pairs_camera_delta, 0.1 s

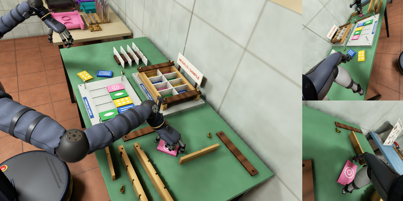R 77 196 933, -9 73 68, 93 30 -19, 96, tips 15 -9 124, 24 104 125, 7 103 125, -10 40 66, -22 39 59. L -516 -322 1197, -8 73 68, -95 -27 18, 96, tips 15 12 123, 21 -106 124, 4 -106 125, -13 -107 122, -28 -104 102. Base. Camera 801, 9 -73 -68

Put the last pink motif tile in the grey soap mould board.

R: position x=+0 y=+8 z=+7 rotation rx=+0.0 ry=+0.1 rz=+0.0 thumb thumb_x=+0 thumb_y=+0 thumb_z=+0 index index_x=+0 index_y=+0 index_z=+0 middle middle_x=+0 middle_y=+0 middle_z=+0 ring ring_x=+0 ring_y=+0 ring_z=+0 little little_x=+0 little_y=+0 little_z=+0 | L: position x=+0 y=+0 z=+0
